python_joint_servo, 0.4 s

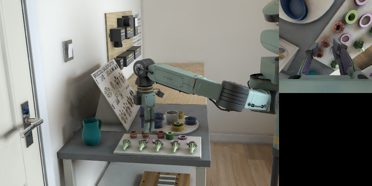R joints -61 106 79 92 74 100 114, 737 118 61, 0 0 -100, -53 85 0, 44. Torso joints 534. Base. Camera 647 1368 545, 9 -96 -26, -100 -8 -3
arm.servo_j([-1.065, 1.842, 1.381, 1.603, 1.294, 1.742, 1.994])
arm.gripper.move(0.044)
torso.move(0.534)
base.move(0.000, 0.000, 0.000)

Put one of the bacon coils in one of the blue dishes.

arm.servo_j([-1.067, 1.827, 1.396, 1.616, 1.309, 1.725, 1.989])
